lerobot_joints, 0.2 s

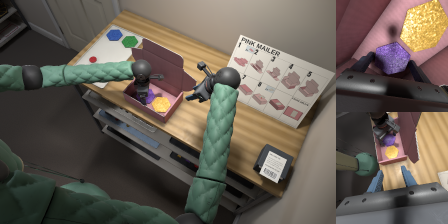R joints 29 52 -24 96 91 -91 -64, 741 -411 228, -3 57 -82, 100 -2 -6, 50. L joints 40 5 -60 79 36 -96 -4, 730 -157 15, 0 0 -100, -87 -48 0, 98. Torso joints 915. Base. Camera 216 -646 1095, 40 28 -87, 54 -84 -2
{"right_j1.pos": 28.6, "right_j2.pos": 52.4, "right_j3.pos": -23.9, "right_j4.pos": 96.2, "right_j5.pos": 91.3, "right_j6.pos": -90.6, "right_j7.pos": -64.4, "right_grip.pos": 45, "left_j1.pos": 40.1, "left_j2.pos": 4.7, "left_j3.pos": -60.4, "left_j4.pos": 79.3, "left_j5.pos": 36.1, "left_j6.pos": -96.4, "left_j7.pos": -3.7, "left_grip.pos": 89, "t1.pos": 914.7, "forward.pos": 0.0, "left.pos": 0.0, "turn_left.pos": 0.0}

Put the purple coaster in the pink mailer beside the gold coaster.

{"right_j1.pos": 28.6, "right_j2.pos": 52.4, "right_j3.pos": -23.9, "right_j4.pos": 96.2, "right_j5.pos": 91.3, "right_j6.pos": -90.6, "right_j7.pos": -64.4, "right_grip.pos": 45, "left_j1.pos": 40.1, "left_j2.pos": 4.8, "left_j3.pos": -60.4, "left_j4.pos": 79.6, "left_j5.pos": 36.1, "left_j6.pos": -96.7, "left_j7.pos": -3.6, "left_grip.pos": 89, "t1.pos": 914.7, "forward.pos": 0.0, "left.pos": 0.0, "turn_left.pos": 0.0}
